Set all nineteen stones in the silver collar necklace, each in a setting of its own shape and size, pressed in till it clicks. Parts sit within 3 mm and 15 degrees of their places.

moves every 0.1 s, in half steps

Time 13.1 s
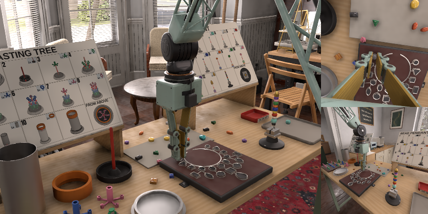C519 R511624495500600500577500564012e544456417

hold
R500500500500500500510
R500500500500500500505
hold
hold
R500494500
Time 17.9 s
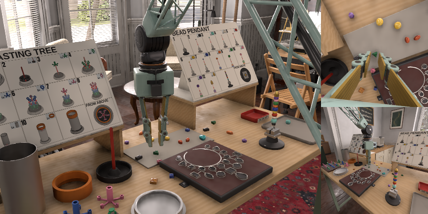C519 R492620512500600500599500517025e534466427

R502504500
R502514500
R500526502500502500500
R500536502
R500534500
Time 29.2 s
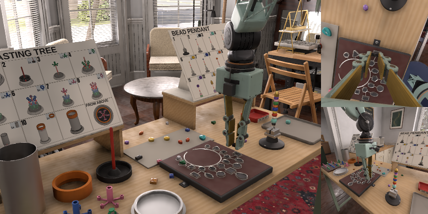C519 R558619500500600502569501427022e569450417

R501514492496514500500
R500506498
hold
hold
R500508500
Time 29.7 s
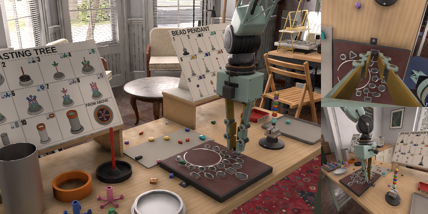C519 R558621499500600500564500423022e569451418

R502512502
R502514502
R500512500
R500510500
R500510500
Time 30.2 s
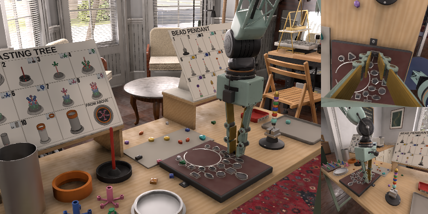C519 R558624499500600500564500423022e569453420

R500510500
R498514500
R498516500
R500518500500500502500
R500518500
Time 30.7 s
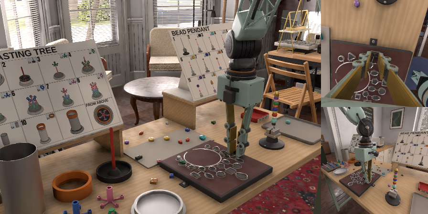C519 R559624499500600500564500423022e569453420

hold
R498508500
R498500500
R498498500
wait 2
R498498500500500500510
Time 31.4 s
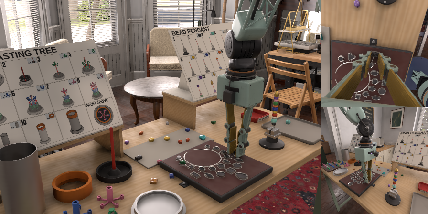C519 R559624499500600500564500423022e569453420

R498498500500500500505
hold
hold
R500492500
R500480500
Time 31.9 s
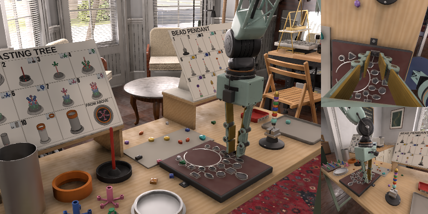C519 R558623499500600500564500423027e569452420

R502466516500508500500
R505460543500520500500
R510466572500534500494
R512478588500548500500
R513488596500558500500
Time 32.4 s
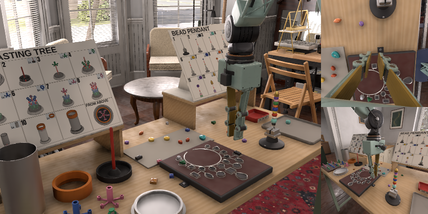C519 R560614514500600500541500409021e570454422

R513496598500562500500
R513500598502564500500
R513506598502564498500
R513510598504562498500
R513516598504562498500
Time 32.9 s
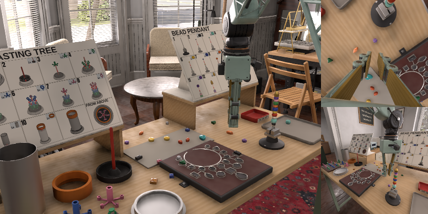C519 R563614537500600498491498400021e572467439

R512522590504562498500
R509530580504560498500
R508532557506552501500
R504528533506538501500
R503518512504524500500
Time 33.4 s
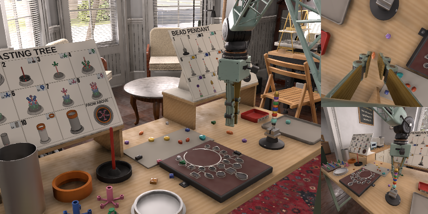C519 R566621554500600498444499417021e573480451

R500510504504510498500
hold
hold
hold
R500514500
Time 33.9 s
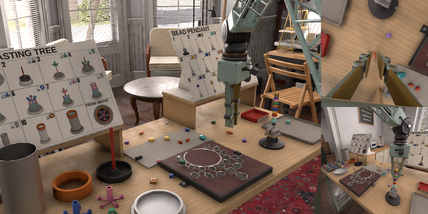C519 R566622554500600500442500419021e573480451

R500526500
R502538500
R502534498
R500524500
R500512500
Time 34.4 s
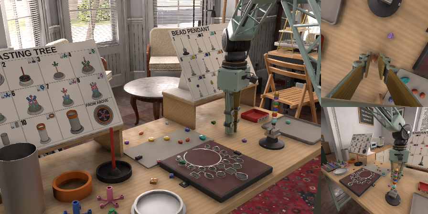C519 R566630554500600500442500419021e573483454

hold
R500500500
hold
R500500500500500500486
hold
hold
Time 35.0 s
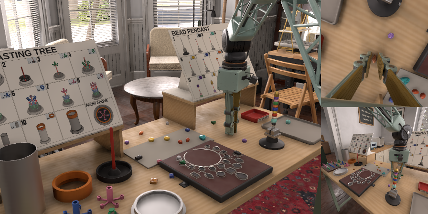C519 R566630554500600500442500419013e573483454

hold
hold
hold
R500494500500500500494
R500482500
R498460486
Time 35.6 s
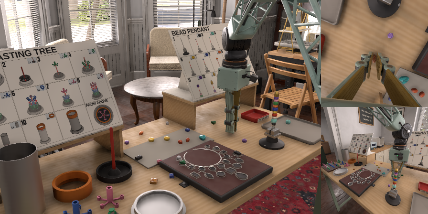C519 R566628554500600500442500419011e573483453

R495438457500504500500
R494432427500508500500
R493444405498510500500
R492466392496510500500
R491480386494512499500
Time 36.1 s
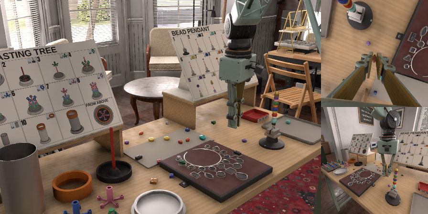C519 R564615532501600502436502423011e572465436

R491488384494512501500
R491496384494512501500
R491502384494512501500
R491510384494512499500
R492516390494512499500
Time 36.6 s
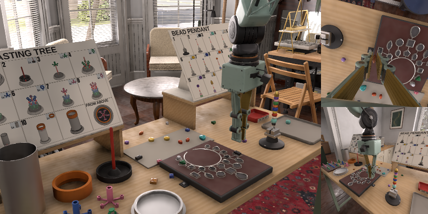C519 R561615503500600502428502431011e571450417

R493524405496512500500
R494528431496510502500
R497528459494508501500
R498520482
R498510496496502500500
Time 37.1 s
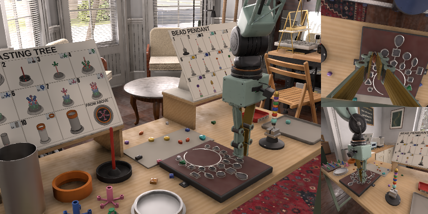C519 R560621490500600500423500436011e570447412

R500502500
hold
hold
R502506500
R502512500
R502514500
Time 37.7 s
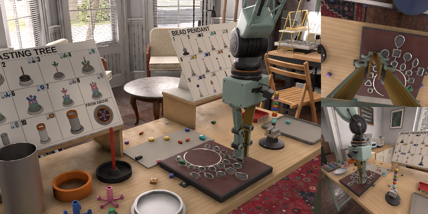C519 R560622490500600500423500436011e570448413

R500512500
R500512500
R500512500
R502510502
R500512502
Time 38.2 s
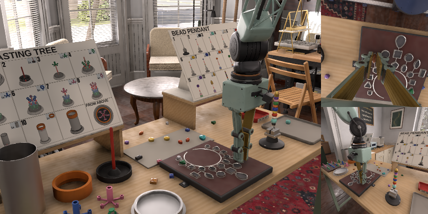C519 R560624490500600500423500436011e570449415

R500516502
R500518502
hold
R502516502
R502508502
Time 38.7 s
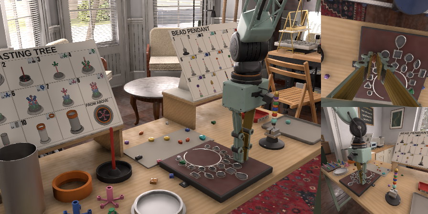C519 R560624490500600500423500436011e570449415

R502498502
hold
hold
R500500500
hold
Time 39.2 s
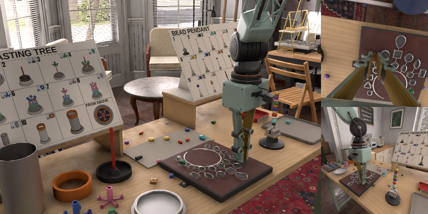C519 R560624490500600500423500436011e570449415

hold
hold
R500500500500500500510
R500500500500500500505
hold
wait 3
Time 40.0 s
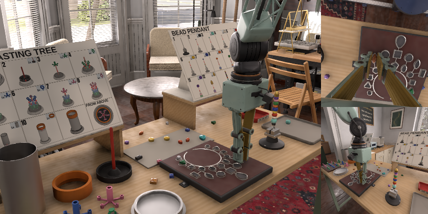C519 R560624490500600500423500436017e570449415

R500500500
R502488500
R500472504
R480458518502492500500
R454452537500480500504
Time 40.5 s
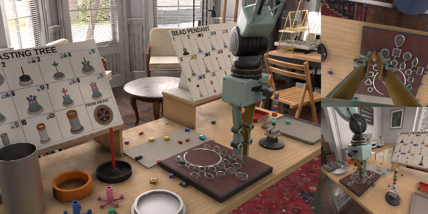C519 R559619491500600500424500435017e570447412

R433458555500466500500
R424470564498456500500
R418484569500450500500
R414490571500448500500
R416492571502448502500
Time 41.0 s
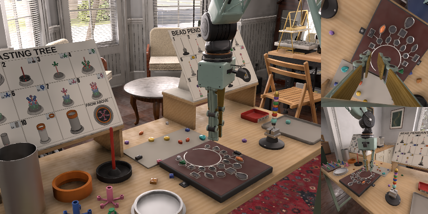C519 R540611507501600499455500411021e560453418

R414496571502446502500
R416498571502446502500
R414500571502448502500
R416502571502448504500
R416504569504448504500
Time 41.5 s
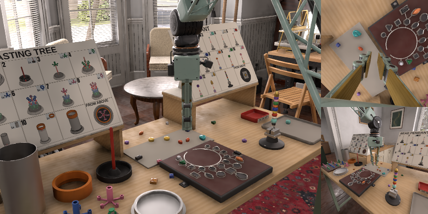C519 R518610525501600499501499400021e548464430

R416508569504448504500
R414510571504448502500
R415514573504448502500
R416516569504448502500
R418520569504448502500
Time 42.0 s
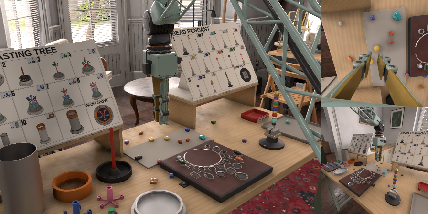C519 R496612543501600499546498411021e535481443

R416526569504446504500
R425532562502448504500
R438538553504450502500
R458538536504458502500
R478532518504470502500
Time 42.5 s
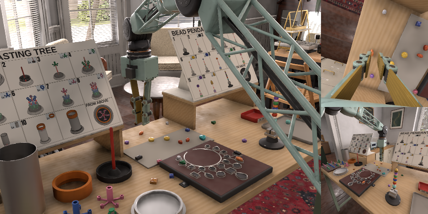C519 R479620557501600498580498440021e524502455

R495518509504484504500
R500508504
hold
hold
R500514500502500500500
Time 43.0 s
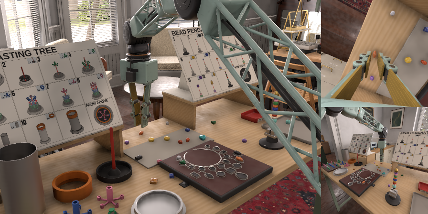C519 R478622558500600500584500446021e524502455

R500528498
R498536498
R500534500500498500500
R500524500
R500514500
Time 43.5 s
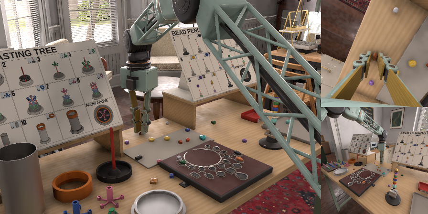C519 R478630558500600500585500447021e524505457

hold
R500500500
hold
R500500500500500500486
R500500500
hold
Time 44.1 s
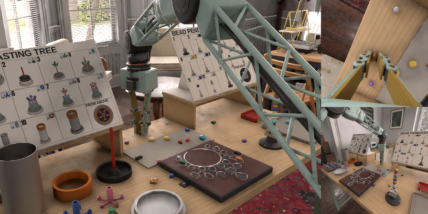C519 R478630557500600500585500447020e524505457

hold
hold
hold
R500494500500500500494
R500482500
R507462489500496500500
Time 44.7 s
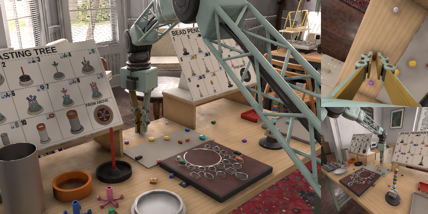C519 R478629557500600500585500447011e524504456

R520440468500490500500
R535434443500482500500
R547442425500472500500
R554462413498466498500
R556472410496466498500
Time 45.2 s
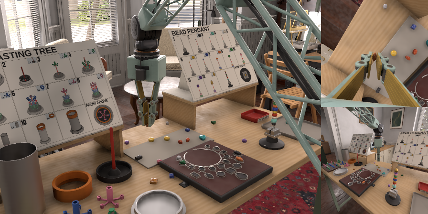C519 R487615543499600503593502464011e531482442

R554478409494466497500
R555484408494466497500
R555488408494464497500
R557490408494464497500
R559494408494466497500
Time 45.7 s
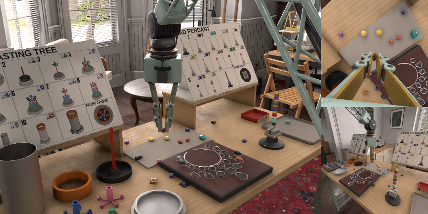C519 R501611519499600502600502495011e541463426

R559498408494466497500
R557500408496466498500
R557502408496464498500
R557504408496464498500
R556508410496466496500
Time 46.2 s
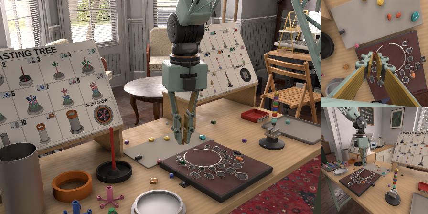C519 R516611495498600502596501526011e550449410

R556512410496466496500
R556518410494466497500
R552524415494466497500
R544528426496466498500
R532530447496470498500
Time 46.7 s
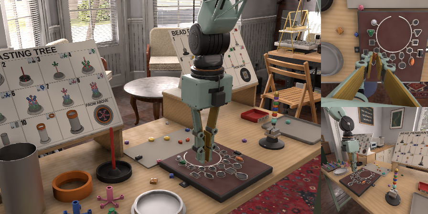C519 R530617472499600501584500555011e556442399

R519528470496478498500
R507520489496488498500
R502508496
hold
hold
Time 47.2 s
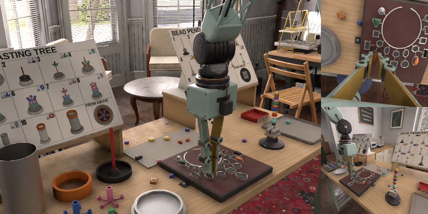C519 R532621468500600500577500563011e556443400

R500506500
R500512500
R500516500
R500512500
R500510500
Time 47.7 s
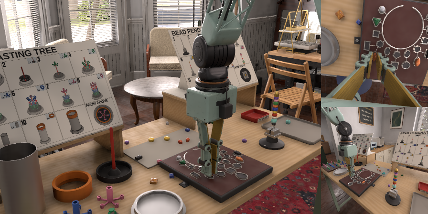C519 R532623468500600500577500563011e556444402

R500510500
R500512500502498500500
R500512500
R500514500
R500516500
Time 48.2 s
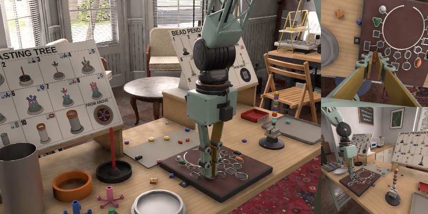C519 R532624468500600501577500564011e555444403

R500518500
R500516500
R500508500
R500498500
hold
R500496500
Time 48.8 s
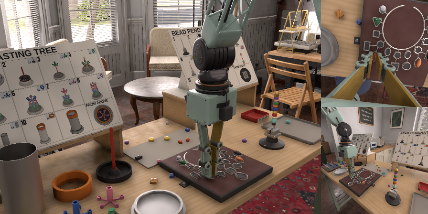C519 R532624468500600500577500564011e555444403

hold
hold
R500500500
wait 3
R500500500500500500510
R500500500500500500505
hold
hold
R500496500
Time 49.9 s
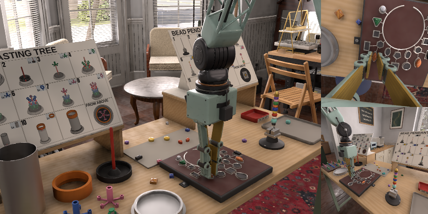C519 R532624468500600500577500564017e555444403

R500480500
R501466512500498500500
R501456542500492500500
R502460575498484500524
R503468595498474500500
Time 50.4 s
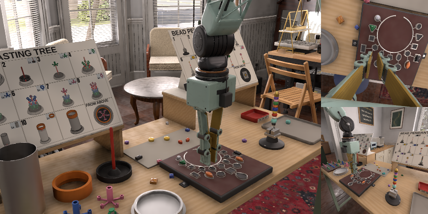C519 R533616476500600500573500568017e557443401

R502482605500468500500
R504492609500464500500
R504496609502464500500
R504500611504464500500
R504502609504466500500
